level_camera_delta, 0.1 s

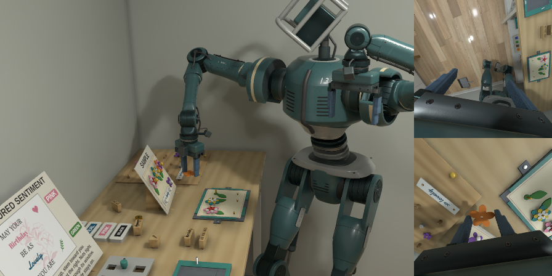R -91 719 1707, -1 100 2, 75 2 -66, 50. L 373 382 1243, 0 100 0, -76 0 65, 110. Base. Camera 790, -1 33 95, 100 4 0

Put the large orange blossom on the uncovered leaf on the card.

R542502463500488499496 L500500500 B500500500
